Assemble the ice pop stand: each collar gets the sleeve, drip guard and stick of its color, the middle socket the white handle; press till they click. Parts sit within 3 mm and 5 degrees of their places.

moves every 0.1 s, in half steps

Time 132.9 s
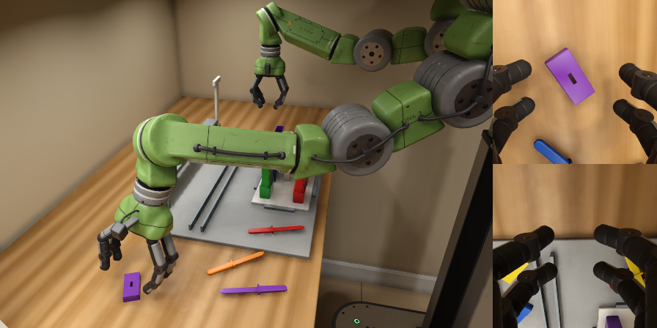C530 R517612546500600500597500476032t518476647i518524646m482524647r482476647e585563511 L448627379474596488407478531072t518544646i518456647m482455647r482544647e544571394

L495490497530440467500
L493494497524444468500
L493500497517456474500
L495510497508472482500
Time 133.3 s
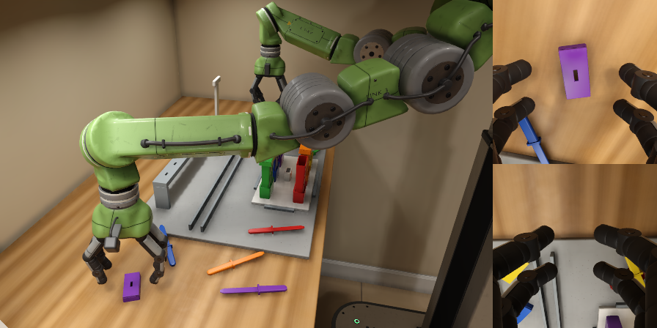C530 R517612546500600500597500476032t518476647i518524646m482524647r482476647e585563511 L447628378498600499400498492072t518544646i518456647m482455647r482544647e527557390

L498510498504484491500
L502504500502494498500
hold
hold
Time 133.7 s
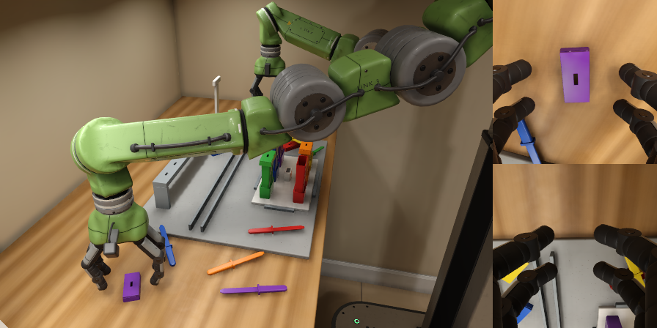C530 R517612546500600500597500476032t518476647i518524646m482524647r482476647e585563511 L447629378500600500401500487072t518544646i518456647m482455647r482544647e522553389

hold
hold
hold
L502496502
hold
